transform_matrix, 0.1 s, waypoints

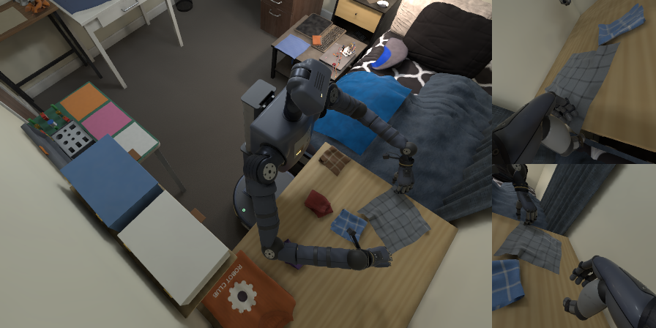R 611 -145 143, 14 16 -98, 66 72 21, 34, tips 15 22 124, 21 72 125, 4 71 125, -13 73 121, -27 75 110. L 584 291 -6, 10 -2 -99, -60 80 -7, 35, tips 15 -22 124, 21 -72 126, 4 -72 125, -12 -72 122, -28 -75 109. Base. Camera 301 -566 1310, -29 33 -90, 79 62 -3
right matrix: -0.738 0.660 0.141 0.611 0.675 0.721 0.157 -0.145 0.002 0.211 -0.978 0.143; gripper: 0.034; thumb: 0.015 0.022 0.124; index: 0.021 0.072 0.125; middle: 0.004 0.071 0.125; ring: -0.013 0.073 0.121; little: -0.027 0.075 0.110
left matrix: -0.792 -0.602 0.099 0.584 -0.606 0.795 -0.018 0.291 -0.068 -0.074 -0.995 -0.006; gripper: 0.035; thumb: 0.015 -0.022 0.124; index: 0.021 -0.072 0.126; middle: 0.004 -0.072 0.125; ring: -0.012 -0.072 0.122; little: -0.028 -0.075 0.109
base: 0.000 0.000 0.000

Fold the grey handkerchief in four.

right matrix: -0.729 0.670 0.141 0.612 0.684 0.713 0.155 -0.145 0.003 0.209 -0.978 0.143; index: 0.021 0.072 0.126; ring: -0.013 0.073 0.122
left matrix: -0.792 -0.602 0.102 0.580 -0.608 0.793 -0.041 0.298 -0.056 -0.095 -0.994 -0.010; gripper: 0.048; thumb: 0.015 -0.016 0.124; index: 0.020 -0.079 0.125; middle: 0.004 -0.077 0.125; ring: -0.012 -0.077 0.122; little: -0.028 -0.079 0.109
